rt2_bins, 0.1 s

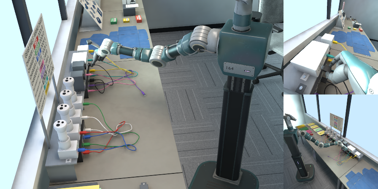R -75 -897 141, 24 -44 -86, -88 -48 0, 8, tips 16 31 124, 15 62 125, 6 45 63, -10 43 56, -22 42 51. Base. Camera 1439 216 1168, -73 -38 -57, -43 90 -5

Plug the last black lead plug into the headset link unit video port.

0 128 128 128 128 128 128 255 128 128 128 128 128 128 128 128 128 128 128 128 128 128 128 128 128 128
